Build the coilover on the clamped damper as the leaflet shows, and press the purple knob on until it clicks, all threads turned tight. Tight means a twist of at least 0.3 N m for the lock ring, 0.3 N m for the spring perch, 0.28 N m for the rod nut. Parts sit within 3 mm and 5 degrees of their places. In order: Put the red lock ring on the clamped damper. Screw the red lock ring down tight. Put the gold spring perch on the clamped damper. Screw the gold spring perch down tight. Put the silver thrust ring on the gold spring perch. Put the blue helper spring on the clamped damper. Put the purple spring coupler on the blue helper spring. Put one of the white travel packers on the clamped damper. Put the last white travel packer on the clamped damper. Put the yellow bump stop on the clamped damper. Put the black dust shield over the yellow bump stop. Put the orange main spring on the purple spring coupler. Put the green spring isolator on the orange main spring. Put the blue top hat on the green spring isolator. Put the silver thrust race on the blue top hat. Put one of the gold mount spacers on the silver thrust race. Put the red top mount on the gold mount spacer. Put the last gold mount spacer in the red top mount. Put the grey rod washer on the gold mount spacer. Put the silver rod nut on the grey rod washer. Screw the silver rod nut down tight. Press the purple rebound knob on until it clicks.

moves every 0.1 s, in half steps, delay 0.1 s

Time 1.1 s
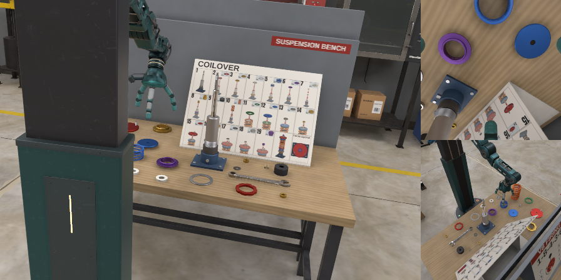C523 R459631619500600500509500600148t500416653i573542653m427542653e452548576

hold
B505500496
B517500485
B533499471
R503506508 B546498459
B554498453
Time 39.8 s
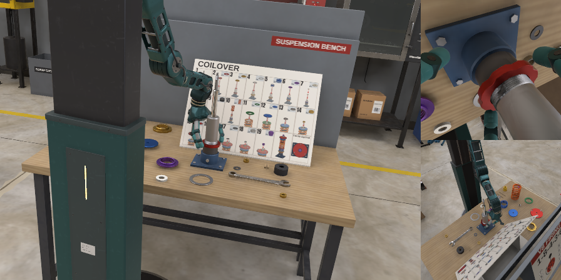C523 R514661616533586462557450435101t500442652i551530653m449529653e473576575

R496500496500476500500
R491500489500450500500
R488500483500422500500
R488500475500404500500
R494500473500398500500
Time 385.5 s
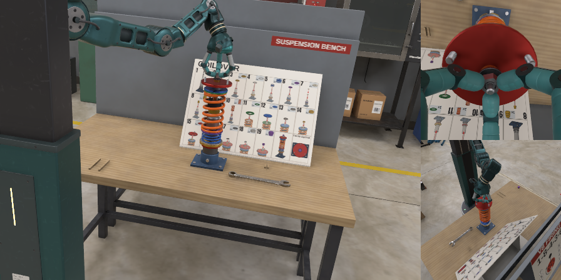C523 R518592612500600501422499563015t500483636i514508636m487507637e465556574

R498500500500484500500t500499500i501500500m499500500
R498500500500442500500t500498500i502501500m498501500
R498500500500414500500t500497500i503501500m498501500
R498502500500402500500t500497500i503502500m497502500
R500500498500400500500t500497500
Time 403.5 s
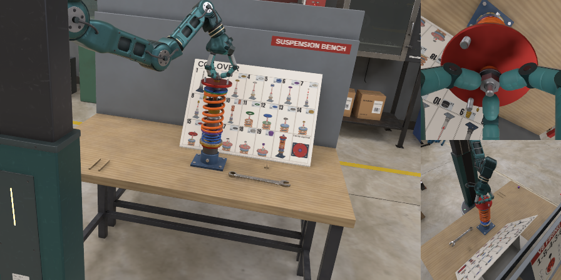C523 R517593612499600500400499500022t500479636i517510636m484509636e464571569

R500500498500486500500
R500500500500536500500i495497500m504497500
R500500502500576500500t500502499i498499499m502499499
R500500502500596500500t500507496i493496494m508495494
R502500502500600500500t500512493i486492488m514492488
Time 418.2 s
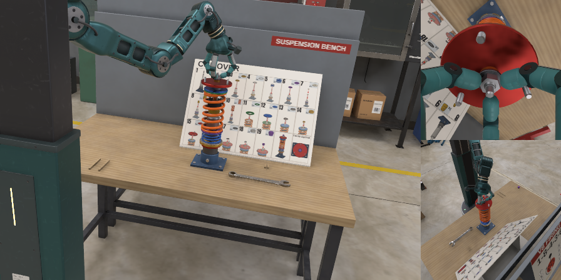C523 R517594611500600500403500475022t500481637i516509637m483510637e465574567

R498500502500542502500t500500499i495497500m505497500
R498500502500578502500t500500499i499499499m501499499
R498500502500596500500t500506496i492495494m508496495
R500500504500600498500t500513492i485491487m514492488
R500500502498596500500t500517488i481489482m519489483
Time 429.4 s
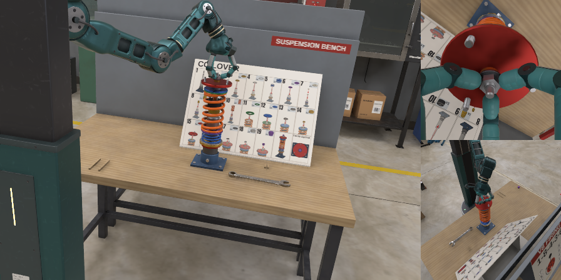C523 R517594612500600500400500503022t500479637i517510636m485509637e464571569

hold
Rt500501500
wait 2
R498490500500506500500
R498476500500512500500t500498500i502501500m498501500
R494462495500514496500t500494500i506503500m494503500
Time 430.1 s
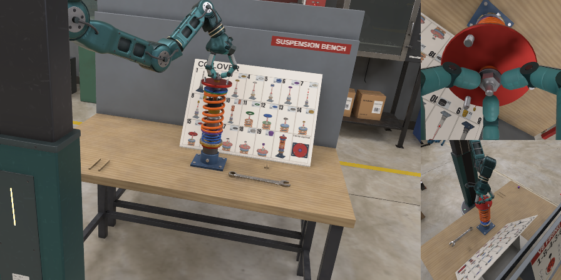C523 R517592612500600501400500505025t500479637i518510636m482510637e464571569

R487452491501514494500
R472450481503504490500
R456456476503494486500
R441478485503486486500
R433500504501480490500
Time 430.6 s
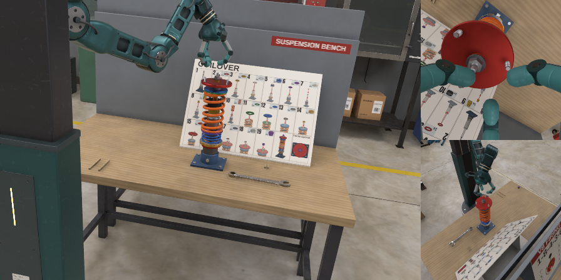C523 R512581608507600503401507510038t500473637i523514636m477513637e461571571

R427526531500480496500
R421542555498480500500
R414552566498480502500
R410556566498480502500
R406556562498480502500
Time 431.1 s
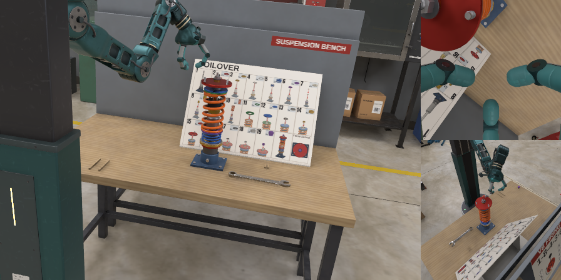C523 R489589619511599505401511491038t500473637i524514637m476514637e448582574

R405556556500480502500
R401556551500480502500
R401556545500480502500
R398558539500478502500
R397558533500480502500
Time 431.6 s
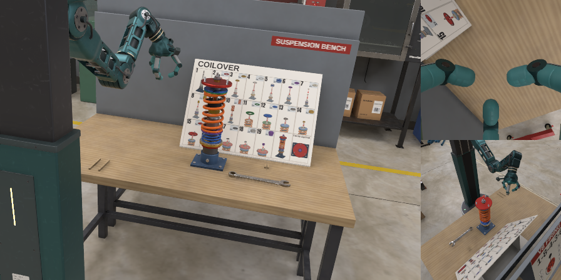C523 R463605633509599506404510472038t500473637i524514637m476514637e431589575

R393556526498480502500
R392556522498480502500
R390558514498480504500
R391558508500480504500
R391558502500480502500
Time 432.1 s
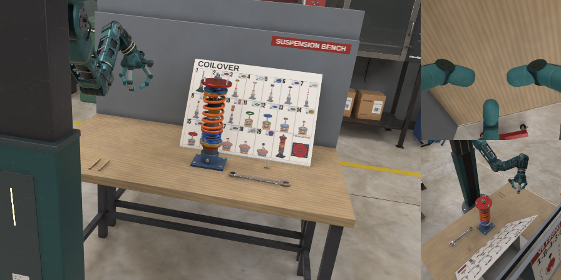C523 R434620639506600505411508455038t500473637i524514637m476514637e416596572

R392558496498478502500
R392558490498478502500
R393558484498480504500
R394558476498480504500
R396558472498480502500
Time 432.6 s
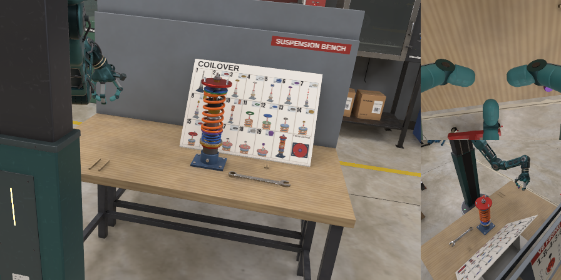C523 R405636636504600504421505438038t500473637i524514637m476514637e403603564

R397560464498480502500
R399560459498478504500
R402558453498478504500
R406558447498478502500
R413558444498480502500
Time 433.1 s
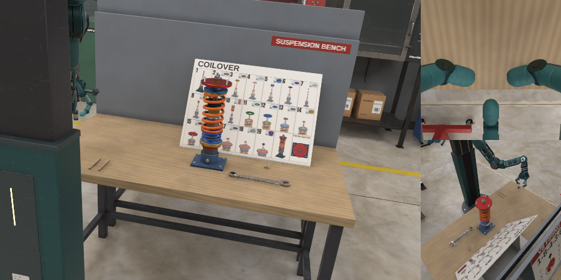C523 R378652626501600502435503424038t500473637i524514637m476514637e394609554

R425552445498482502500
R444538457498486502500
R465526471498490502500
R481512486
R494504495
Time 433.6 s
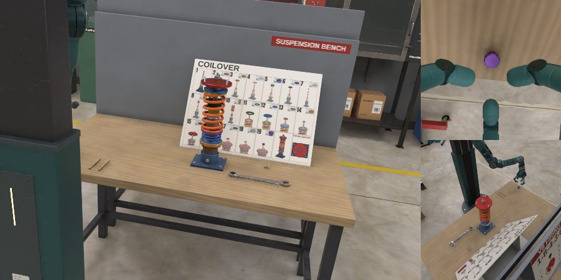C523 R362662614501600501446501416038t500473637i524514637m476514637e389612545

hold
hold
R502512500
R502528500
R502546500
R500556500500500502500
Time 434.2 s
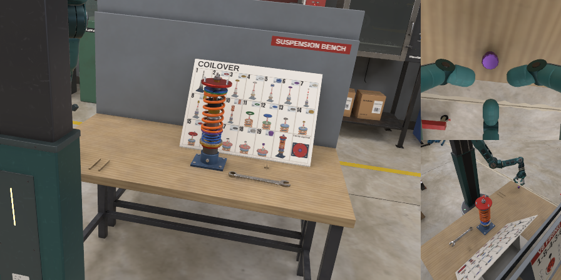C523 R362665614500600500446500416038t500473637i524514637m476514637e389613544

R500554500
R502546500
R502534500
R500522500
hold
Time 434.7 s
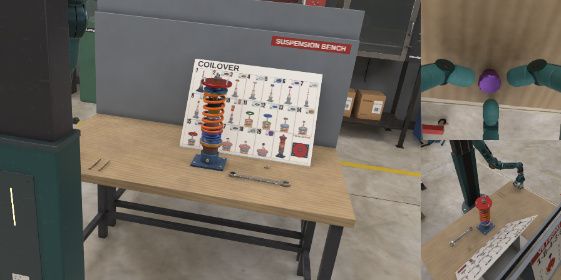C523 R363678614500600500446500416038t500473637i524514637m476514637e389613544

hold
R500500500
hold
Rt500504500i498499500m503498500
R500502500t500506500i496497500m505497500
R500504500
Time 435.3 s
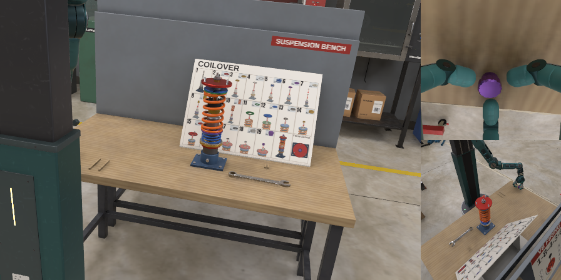C523 R362679614500600500446500416035t500475637i523513636m478513637e389613544

Rt500504500i496497500m505497500
Rt500503500i496497500m505497500
Rt500503500i496497500m505497500
Rt500503500i496497500m505497500
Rt500499500i499500500m502499499
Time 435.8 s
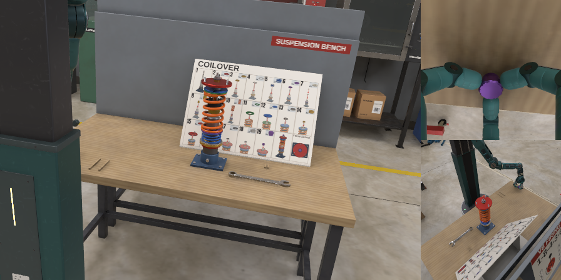C523 R362680614499600500446500416022t500481637i517510637m484509638e389613545

Rt500503497i495497496m506497495
R500500500t500507494i490494492m511494491
R500492500t500510493i487493490m513492489
R502482502t500507496i490494494m510494493
R508464505500502500500t500505497i493496496m508495495
R515448513500504498500
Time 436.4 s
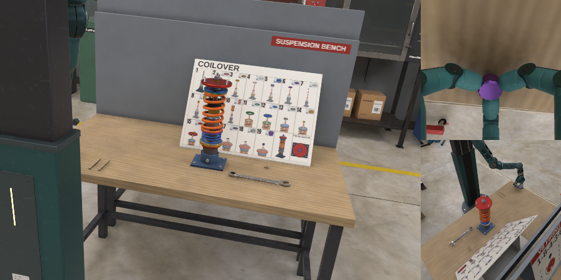C523 R362679614500600500446500416019t500481635i515509635m486508635e389613544

R533436529502510498500
R552432543502514498500
R569434553502518498500
R581436558502520498500
R589436554502520496500
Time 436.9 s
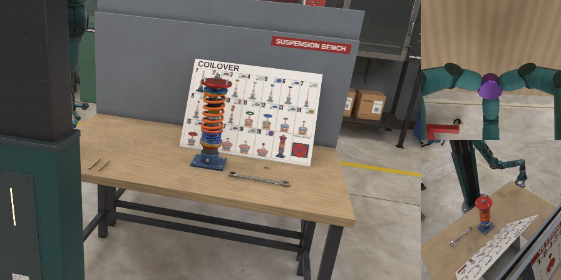C523 R373662623501600502438502422020t500481636i516509635m486508636e392611549

R592436549502520496500
R595436541502522496500
R597436535502522496500
R600436531502520496500
R600438525502520498500
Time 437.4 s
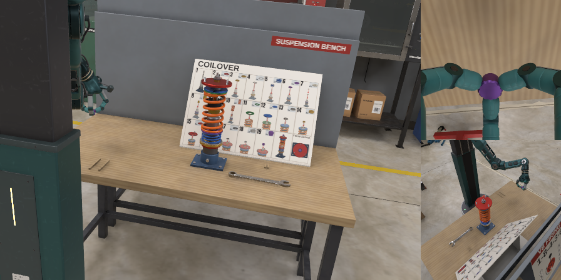C523 R398645635504600504424505436019t500481636i516509635m486508636e399605560

R603438517502522498500i493495496m507495496
R603436511502522496500
R604436506502520496500i493495495m507495495
R602438499502520498500
R603438493502522498500i493494495m507494495
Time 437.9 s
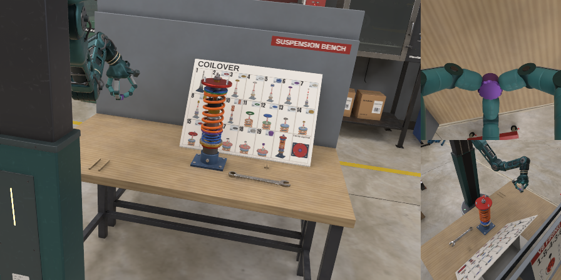C523 R426628640506600505413508452020t500481636i516509636m485508636e410600568

R604438487502522498500i493494495m507494495
R604438481502520498500i493494495m507494495
R603438477500520498500i493494495m507494495
R599440471500522498500i493494495m507494495
R598440465502522498500i493494495m507494495
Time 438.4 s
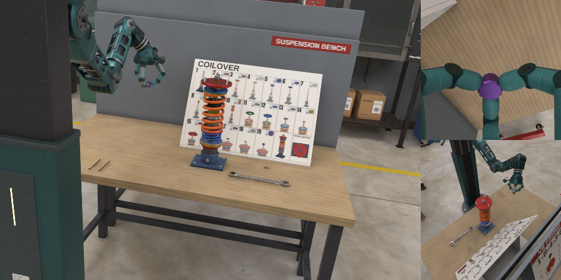C523 R453612636508600505405509469020t500481636i516509635m486508636e424593574

R596440457502520498500i493494495m507494495
R595438452500520498500i493494495m507494495
R591440446500522498500i493494495m507494495
R589442444502522498500i493494495m507494495
R591446448502520500500i493494495m507494495
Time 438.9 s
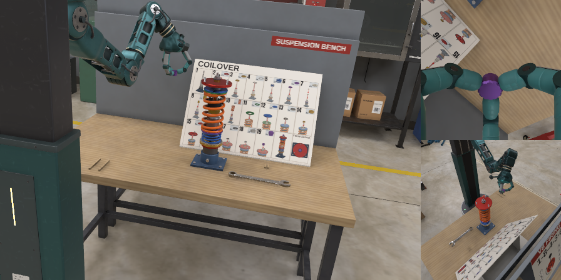C523 R479595624510599505401511489020t500481636i516509635m486508636e439586575

R595450454500522504500i493494495m507494495
R601462467495522508500i493494495m507494495
R608474480495522512500i494494495m507494495
R598486485497520512500t500506497i493493495m507493495
R581494487497518510500t500507496i492493494m509493494
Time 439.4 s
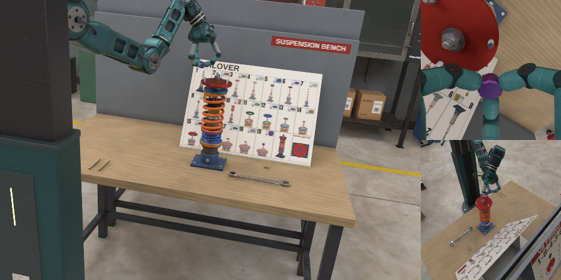C523 R505584614505600502401505509020t500481636i516509635m486508636e457572574

R551502493497512506500t500508495i491492493m510492493
R526506496500506502500i490492493m510492493
R508506499502502500500t500507496i492492494m508493494
Rt500506497i494494496m506494496
Ri494494496m506494496
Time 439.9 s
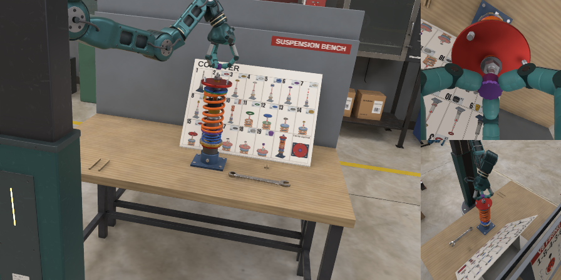C523 R518584612500600500402500518019t500481635i515509635m486508636e466562572

Ri494494496m506494496
Rt500507495i492492493m509492493
R498506502t500512492i486489488m515489488
R498510500t500514491i483487486m517487485
R498518500498500500500t500514491i483487486m517487485
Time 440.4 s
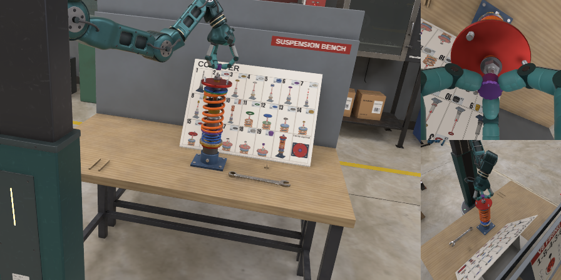C523 R518585612500600500402500518019t500481635i515509635m486508636e465563572

R498522500i484488486m517488485
R498526500i484488487m516488486
R500526500i484488487m516488486
R500526500i484488487m516488486
R500530500t500515490i482486485m518486484
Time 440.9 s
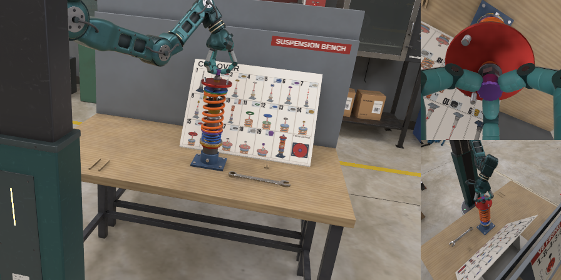C523 R517590612501600500402501518018t500482634i515509634m486508635e464566571

R500534500t500517489i480485483m521485482
R500534500t500519488i476486480m524486478
Ri477487481
hold
Rm524486480
hold
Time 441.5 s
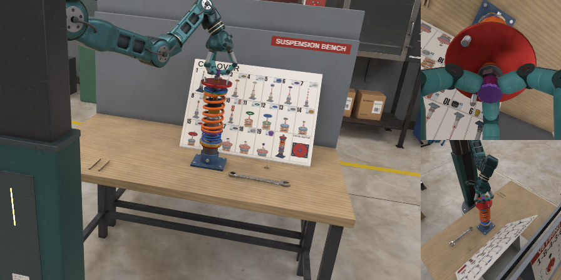C523 R517591612502600501402502518017t500482633i515508632m487508633e464567571

hold
R500520498
R500508498
R500498498
R500490498
R500488498
Rt500517488i478487481m522487480
